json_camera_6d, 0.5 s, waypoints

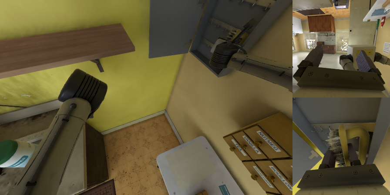R 393 -264 489, 55 -59 59, 82 51 -26, 36. L -346 107 528, 17 97 -18, 98 -18 -7, 94. Base. Head 2 55. Camera 1720, 0 -57 -82
{"right": {"position": [0.393, -0.264, 0.489], "rotation": [0.145, -0.625, -0.767, 0.822, 0.508, -0.258], "gripper": 0.036}, "left": {"position": [-0.346, 0.107, 0.528], "rotation": [0.101, 0.162, 0.982, 0.981, -0.180, -0.072], "gripper": 0.094}, "base": [0.000, 0.000, 0.000], "head": [0.040, 0.960]}

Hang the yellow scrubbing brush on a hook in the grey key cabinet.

{"right": {"position": [0.399, -0.266, 0.490], "rotation": [0.144, -0.624, -0.768, 0.822, 0.507, -0.258], "gripper": 0.030}, "left": {"position": [-0.346, 0.107, 0.528], "rotation": [0.101, 0.164, 0.981, 0.981, -0.181, -0.071], "gripper": 0.094}, "base": [0.000, 0.000, 0.000], "head": [0.041, 0.960]}
